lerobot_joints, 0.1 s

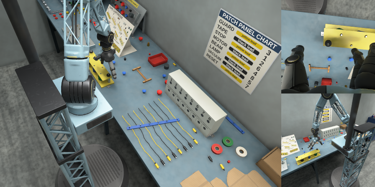R joints -57 32 -13 131 20 19 -63, 393 342 155, 0 0 -100, 0 100 0, 152, tips 0 -92 176, 30 125 157, 0 90 178, -30 125 157. Torso joints 673. Base. Camera -128 -698 1228, 41 51 -76, 82 -57 6
{"j1.pos": -57.0, "j2.pos": 31.9, "j3.pos": -12.7, "j4.pos": 131.0, "j5.pos": 20.3, "j6.pos": 18.8, "j7.pos": -63.3, "grip.pos": 100, "thumb_x.pos": 0.0, "thumb_y.pos": -91.9, "thumb_z.pos": 176.3, "index_x.pos": 30.3, "index_y.pos": 124.6, "index_z.pos": 156.9, "middle_x.pos": 0.0, "middle_y.pos": 89.7, "middle_z.pos": 178.3, "ring_x.pos": -30.3, "ring_y.pos": 124.6, "ring_z.pos": 157.1, "t1.pos": 673.3, "forward.pos": 0.0, "left.pos": 0.0, "turn_left.pos": 0.0}

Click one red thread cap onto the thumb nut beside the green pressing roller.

{"j1.pos": -55.8, "j2.pos": 31.1, "j3.pos": -13.1, "j4.pos": 131.9, "j5.pos": 20.5, "j6.pos": 18.8, "j7.pos": -63.0, "grip.pos": 95, "thumb_x.pos": 0.0, "thumb_y.pos": -83.9, "thumb_z.pos": 176.3, "index_x.pos": 30.3, "index_y.pos": 123.8, "index_z.pos": 157.3, "middle_x.pos": 0.0, "middle_y.pos": 81.7, "middle_z.pos": 178.3, "ring_x.pos": -30.3, "ring_y.pos": 124.5, "ring_z.pos": 157.2, "t1.pos": 673.4, "forward.pos": 0.1, "left.pos": 0.0, "turn_left.pos": 0.0}
